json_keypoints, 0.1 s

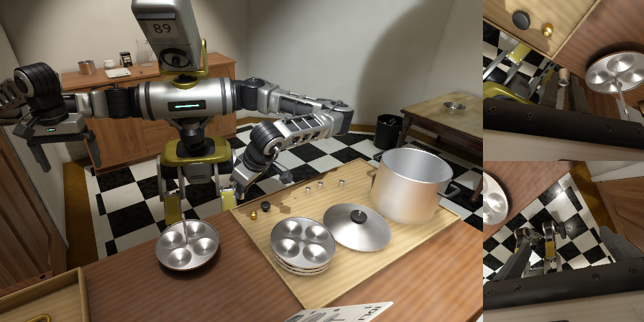R 340 -280 258, 0 0 -100, 0 -100 0, 110. L 370 134 143, -27 -26 -93, 70 -71 -1, 17. Base. Camera 968 60 638, -83 11 -55, 14 99 -2
{"right": {"points": [339.9, -280.1, 378.5, 340.0, -215.1, 258.4, 340.0, -345.1, 258.5]}, "left": {"points": [402.9, 165.0, 254.0, 383.3, 121.1, 142.5, 357.6, 147.3, 142.7]}, "base": [0.0, 0.0, 0.000]}

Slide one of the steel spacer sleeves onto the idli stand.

{"right": {"points": [339.8, -280.3, 378.3, 339.9, -215.2, 258.4, 339.9, -345.2, 258.3]}, "left": {"points": [423.9, 122.0, 273.0, 399.1, 83.7, 161.6, 385.0, 98.0, 161.6]}, "base": [-0.1, 0.0, 0.000]}
